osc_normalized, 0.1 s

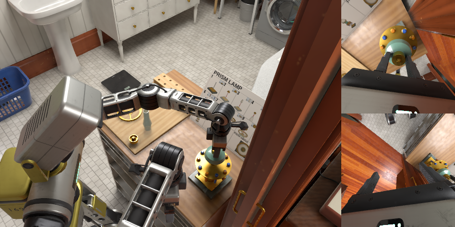R 388 -110 399, 0 0 -100, 0 100 0, 110. L 583 150 240, 0 0 -100, -16 -99 0, 42. Base. Camera 378 -453 1151, 3 66 -75, 100 -5 0

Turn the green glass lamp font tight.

[0.000, 0.000, 0.000, 0.000, 0.000, 0.000, -1.00, 0.000, 0.000, 0.000, -0.001, 0.002, 0.356, 0.24, 0.000, 0.000, 0.000]
